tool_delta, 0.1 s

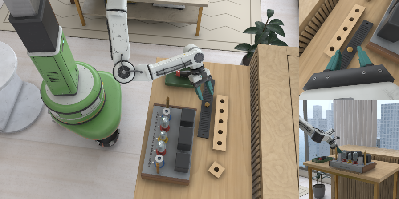R 231 1336 770, 32 76 -56, -87 0 -50, 51. Base. Camera 1427, -3 87 49, 100 3 0

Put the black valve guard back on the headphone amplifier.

R491500517500500500497 B500500500
